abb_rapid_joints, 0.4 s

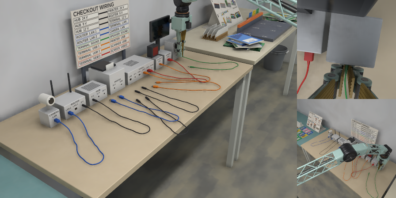R joints 23 73 42 0 66 -24, 1024 -420 850, 0 0 -100, 2 -100 0, 7. Torso joints 162. Base. Camera -14 1279 1567, 54 -70 -47, -80 -60 -1
MoveAbsJ [23.0,72.6,41.8,0.2,65.9,-24.2], vmax, fine, tool0;
g_MoveTo 7.3;
Set_torso [161.6];
Set_base [0.0,0.0,0.0];

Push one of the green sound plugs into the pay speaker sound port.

MoveAbsJ [22.7,74.6,36.9,0.2,68.6,-23.8], vmax, fine, tool0;
g_MoveTo 0.0;
Set_base [0.1,-0.1,0.0];
